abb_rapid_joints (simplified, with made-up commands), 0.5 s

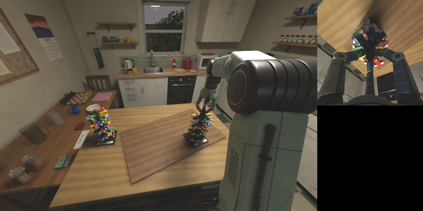R joints 37 16 84 3 75 -48, 402 -296 1187, 0 -1 -100, 98 17 0, 26, tips 0 -21 146, 18 10 146, -18 10 146. Torso joints 303. Base. Head -25 35. Camera 50 173 1573, 75 -35 -57, -42 -91 0
MoveAbsJ [37.2,15.8,83.9,3.2,75.4,-47.8], v10, fine, tool0;
g_MoveTo 25.8;
Set_thumb [0.0,-21.1,145.9];
Set_index [17.9,10.3,145.7];
Set_middle [-18.2,10.4,145.6];
Set_torso [302.6];
Set_base [0.0,0.0,0.0];
Set_head [-25.0,34.6];

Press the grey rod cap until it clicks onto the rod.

MoveAbsJ [37.3,15.5,81.3,3.2,78.3,-47.8], v40, fine, tool0;
g_MoveTo 26.3;
Set_thumb [0.0,-20.1,145.3];
Set_index [17.0,9.4,144.7];
Set_middle [-16.2,9.2,145.3];
Set_base [-0.2,0.0,0.0];
Set_head [-24.8,34.6];
